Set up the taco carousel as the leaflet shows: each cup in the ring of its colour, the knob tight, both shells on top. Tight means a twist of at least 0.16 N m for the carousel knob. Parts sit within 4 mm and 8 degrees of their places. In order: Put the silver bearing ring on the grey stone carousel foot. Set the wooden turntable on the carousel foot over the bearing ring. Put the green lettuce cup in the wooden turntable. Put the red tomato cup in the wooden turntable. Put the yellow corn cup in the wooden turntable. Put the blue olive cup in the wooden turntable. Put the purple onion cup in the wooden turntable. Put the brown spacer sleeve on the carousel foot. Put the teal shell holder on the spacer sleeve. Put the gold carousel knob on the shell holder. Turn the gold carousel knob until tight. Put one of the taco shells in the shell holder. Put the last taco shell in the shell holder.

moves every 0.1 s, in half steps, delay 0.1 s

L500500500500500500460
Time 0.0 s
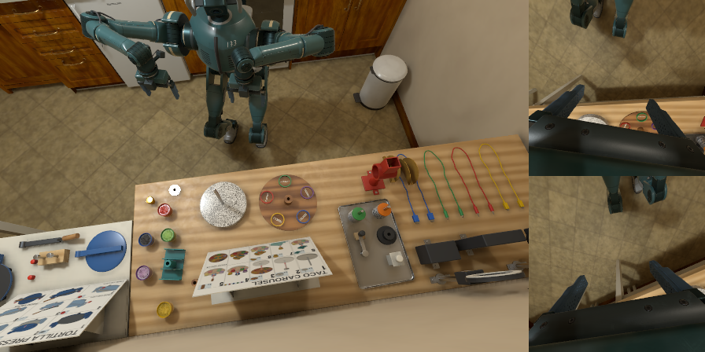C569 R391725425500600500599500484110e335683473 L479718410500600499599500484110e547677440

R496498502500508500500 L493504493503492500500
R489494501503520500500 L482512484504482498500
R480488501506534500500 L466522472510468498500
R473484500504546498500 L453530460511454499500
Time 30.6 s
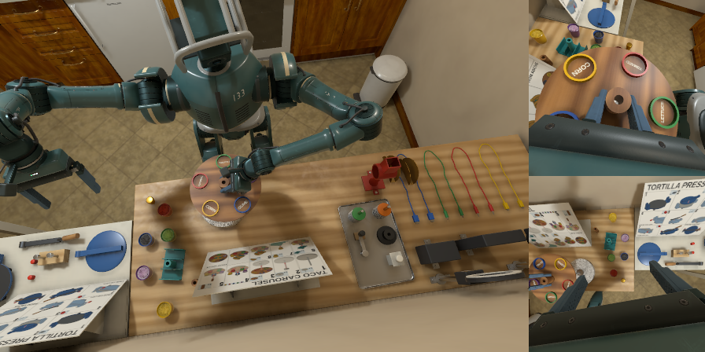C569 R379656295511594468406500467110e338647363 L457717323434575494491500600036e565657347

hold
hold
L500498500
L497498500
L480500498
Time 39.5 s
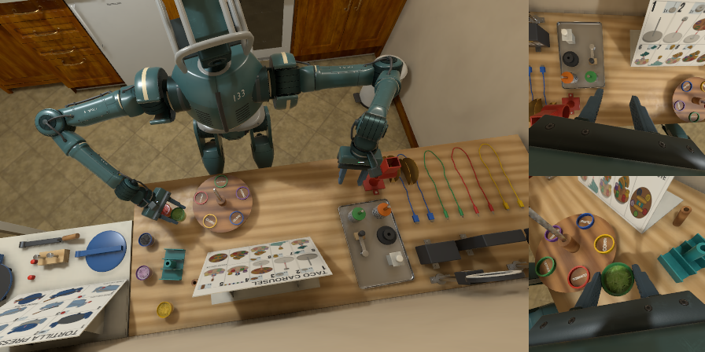C569 R414753307563575479469500405053e329682364 L562697317497594466400500509048e593671400

R553480570500440500500
R550484567500440500500
R549484568500440500500
R547486567501440499500
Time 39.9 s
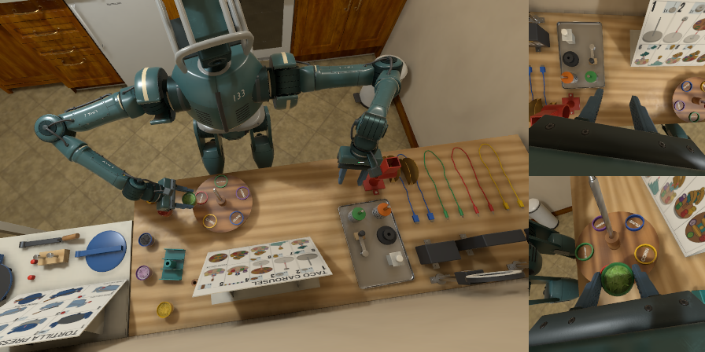C569 R426748322566575509513500401053e331681358 L562697317497594466400500509048e593671400

R544490564501442499500
R540492560500448500500
R531492547500460500500
R521494530500474500500
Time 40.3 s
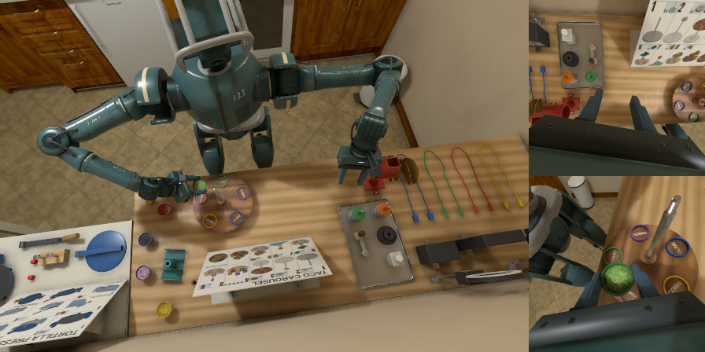C569 R435746335557575534551500414053e338680346 L562697317497594466400500509048e593671400

R509498517501486499500
hold
hold
hold
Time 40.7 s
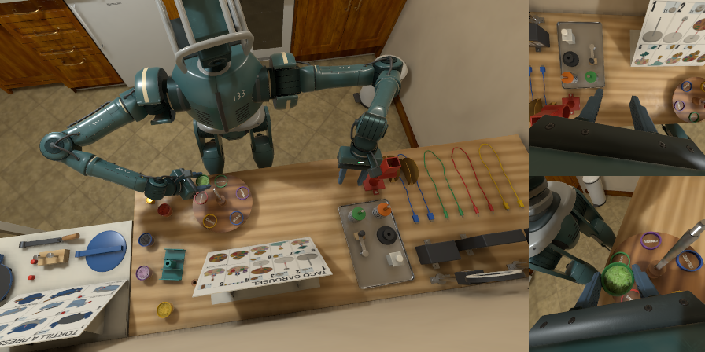C569 R436746338554574540559500419053e341680342 L562697317497594466400500509048e593671400

R515508508
R532518518
R547526529
R551530533
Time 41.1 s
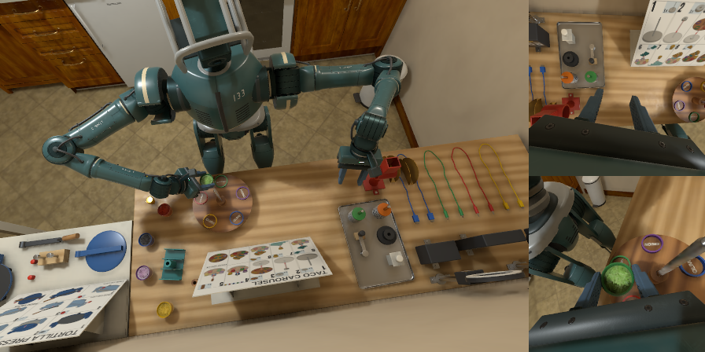C569 R441748341554574540559501419053e343681339 L562697317497594466400500509048e593671400

R544530529
R532528521
R518528513e524508479
R507530507
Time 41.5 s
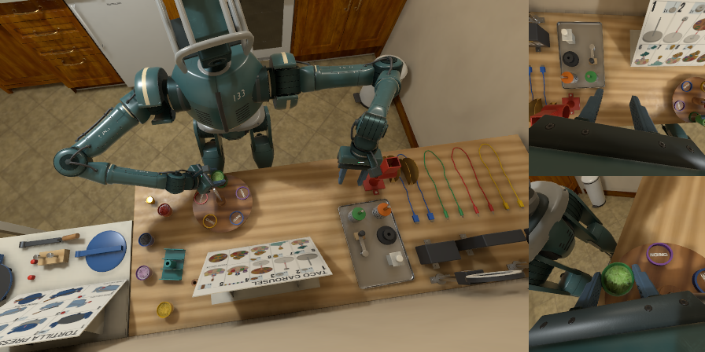C569 R449755346554574540559501419053e351684331 L562697317497594466400500509048e593671400

R503526500
R500522500500500500513
R499514499
hold
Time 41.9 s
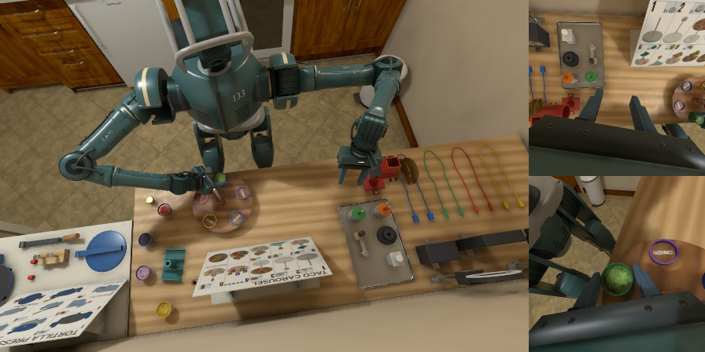C569 R450760347554574540559501419061e353686329 L562697317497594466400500509048e593671400

R500502500
hold
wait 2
R499478499
R494458497499500501506
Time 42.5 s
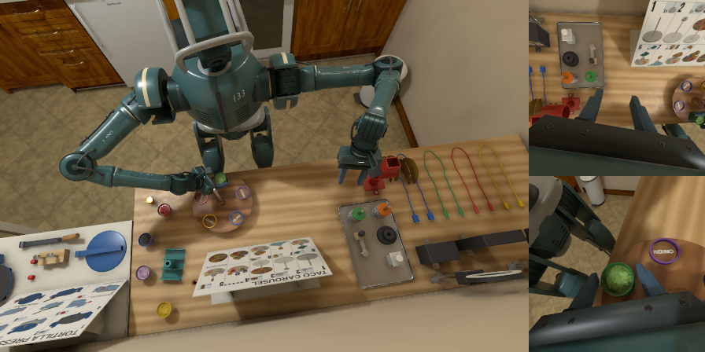C569 R450761347554574540559501419066e353687329 L562697317497594466400500509048e593671400

R471456484497500503500
R443472470495500506500
R420492460493500507500
R410508456493498510500e452490553
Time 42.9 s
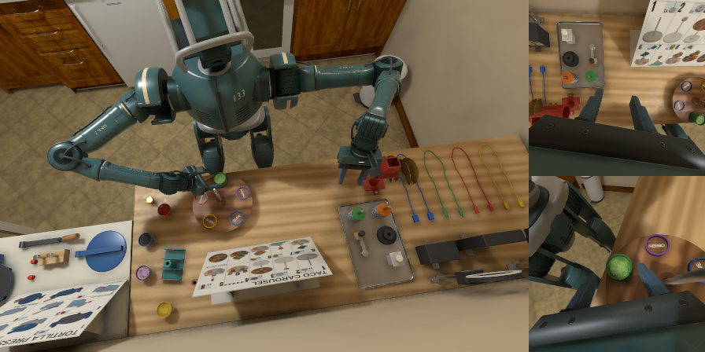C569 R441753342552577537558500419072e347682334 L562697317497594466400500509048e593671400

R406516455492498512500e462492554
R404520454491500513500e466492553
R403522452494500513500
R404518451494500513500
